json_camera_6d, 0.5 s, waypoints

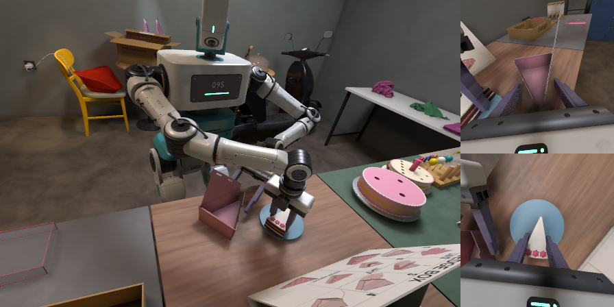R 159 221 708, -3 74 67, 76 45 -47, 43. L 18 165 753, -57 75 -35, -81 -42 42, 88. Base. Camera 581, 14 -82 -55
{"right": {"position": [0.159, 0.221, 0.708], "rotation": [0.654, -0.492, 0.575, 0.756, 0.451, -0.474], "gripper": 0.043}, "left": {"position": [0.018, 0.165, 0.753], "rotation": [-0.167, -0.517, -0.839, -0.806, -0.419, 0.419], "gripper": 0.088}, "base": [0.000, 0.000, 0.000]}

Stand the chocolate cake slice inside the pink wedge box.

{"right": {"position": [0.162, 0.191, 0.690], "rotation": [0.654, -0.491, 0.575, 0.756, 0.451, -0.475], "gripper": 0.043}, "left": {"position": [0.017, 0.165, 0.753], "rotation": [-0.167, -0.517, -0.839, -0.806, -0.419, 0.419], "gripper": 0.088}, "base": [0.000, 0.000, 0.000]}
